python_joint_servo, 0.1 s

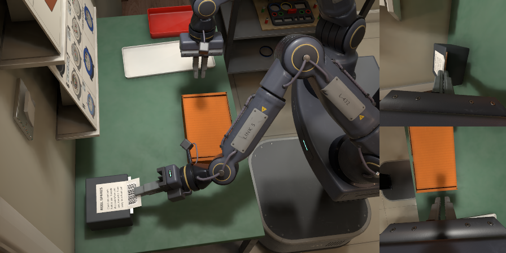R joints -32 29 -28 93 8 60 -87, 486 -123 147, 4 24 -97, 100 -2 3, 9. L joints -46 74 -70 102 -17 -40 -33, 676 190 88, 93 2 -37, -37 -1 -93, 1. Torso joints 424. Base. Camera 620 555 1035, -8 -49 -87, -99 12 3
right.servo_j([-0.551, 0.505, -0.493, 1.615, 0.135, 1.052, -1.516])
right.gripper.move(0.009)
left.servo_j([-0.794, 1.297, -1.219, 1.785, -0.289, -0.696, -0.575])
left.gripper.move(0.001)
torso.move(0.424)
base.move(0.000, 0.000, 0.000)

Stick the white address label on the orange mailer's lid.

right.servo_j([-0.551, 0.506, -0.492, 1.614, 0.136, 1.053, -1.517])
left.servo_j([-0.800, 1.287, -1.222, 1.790, -0.309, -0.686, -0.566])
left.gripper.move(0.000)
